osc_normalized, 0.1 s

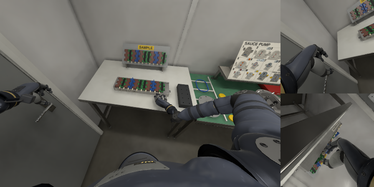R 540 -267 56, 93 -35 -8, 34 93 -17, 22, tips 15 28 124, 24 65 125, 6 66 125, -10 40 66, -21 40 59. L 479 375 286, 26 0 -97, -97 0 -26, 29, tips 15 -17 125, 15 -77 125, 6 -44 74, -10 -40 66, -22 -39 60. Base. Head -11 52. Camera 124 -15 664, 60 -12 -79, -19 -98 0

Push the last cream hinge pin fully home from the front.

[0.017, -0.015, 0.008, 0.000, 0.000, 0.000, 0.54, 0.000, 0.000, 0.000, 0.000, 0.000, 0.000, 0.000, 0.000, 0.000, 0.000, 0.000, 0.000, 0.000, 0.000, 0.000, 0.000, 0.000, 0.000, 0.000, 0.000, 0.000, 0.41, 0.000, 0.000, 0.000, 0.000, 0.000, 0.000, 0.000, 0.000, 0.000, 0.000, 0.000, 0.000, 0.000, 0.000, 0.000, 0.000, 0.000, 0.000, 0.000, 0.000]
